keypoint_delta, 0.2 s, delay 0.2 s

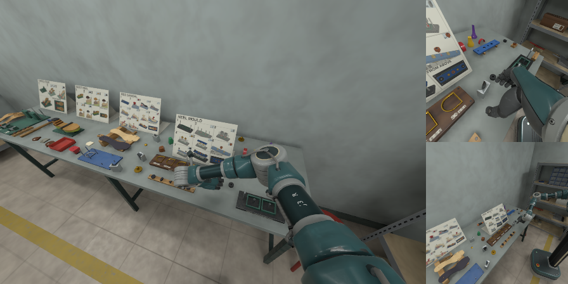R -13 632 425, -1 90 44, 100 0 2, 67, tips 15 6 124, 21 88 126, 4 88 125, -12 89 122, -28 90 109. Base. Camera 756, 0 66 75, 100 0 0

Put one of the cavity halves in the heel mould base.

R525531527510500512518500487t500500500i500500500m500500500r500500500l500501500 B500500500
